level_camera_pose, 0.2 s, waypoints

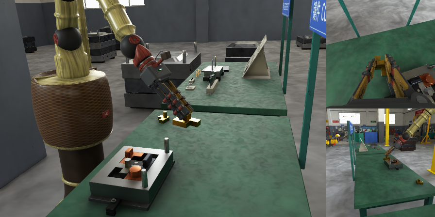R 53 310 880, 59 71 -38, -55 0 -84, 29. Camera 501, -2 33 95, 100 5 0
R513578470559571462445500416029

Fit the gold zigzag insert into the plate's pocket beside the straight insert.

R500578465565569469457500410000
